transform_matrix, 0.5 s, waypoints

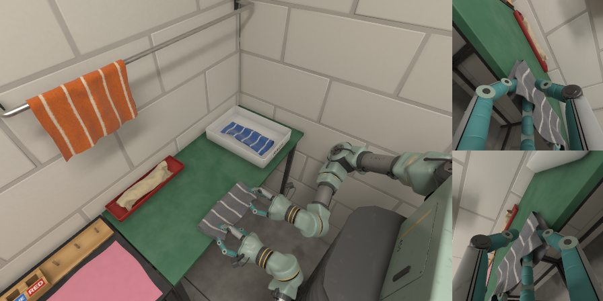R 516 -102 846, 99 -1 -17, -17 0 -99, 26, tips 0 -24 147, 16 10 146, -17 10 146. L 516 78 844, 98 0 -18, 18 0 98, 26, tips 0 22 147, 17 -10 146, -18 -11 146. Base. Camera 260 355 1625, 44 -54 -72, -79 -61 -3
right matrix: -0.008 -0.172 0.985 0.516 -1.000 0.004 -0.007 -0.102 -0.003 -0.985 -0.172 0.846; gripper: 0.026; thumb: 0.000 -0.024 0.147; index: 0.016 0.010 0.146; middle: -0.017 0.010 0.146
left matrix: 0.002 0.177 0.984 0.516 1.000 -0.004 -0.001 0.078 0.004 0.984 -0.177 0.844; gripper: 0.026; thumb: 0.000 0.022 0.147; index: 0.017 -0.010 0.146; middle: -0.018 -0.011 0.146
base: 0.000 0.000 0.000

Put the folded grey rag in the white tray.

right matrix: -0.008 -0.172 0.985 0.507 -1.000 0.004 -0.007 -0.103 -0.002 -0.985 -0.172 0.853; gripper: 0.063; thumb: 0.000 -0.040 0.147; index: 0.034 0.019 0.147; middle: -0.034 0.020 0.147
left matrix: 0.001 0.174 0.985 0.507 1.000 -0.003 -0.001 0.078 0.003 0.985 -0.174 0.851; gripper: 0.063; thumb: 0.000 0.039 0.146; index: 0.034 -0.019 0.146; middle: -0.034 -0.020 0.146
